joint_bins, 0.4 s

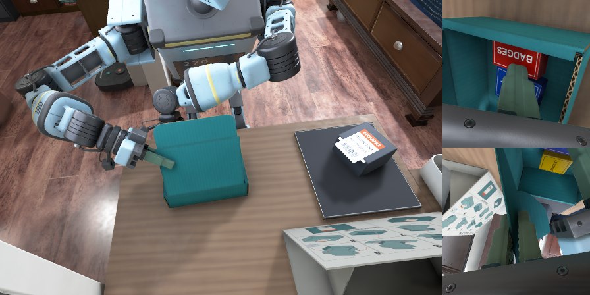R joints 118 56 -74 103 119 -50 -68, 577 -146 160, 23 81 -53, -90 -3 -44, 7. L joints 139 -10 -105 87 -111 77 4, 534 -136 52, 56 -2 -83, -82 14 -56, 0. Torso joints 254. Base. Camera 965 -25 708, -60 2 -80, 13 99 -7

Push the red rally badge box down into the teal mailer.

128 128 128 127 128 128 128 3 124 133 124 131 123 124 129 0 128 128 128 128
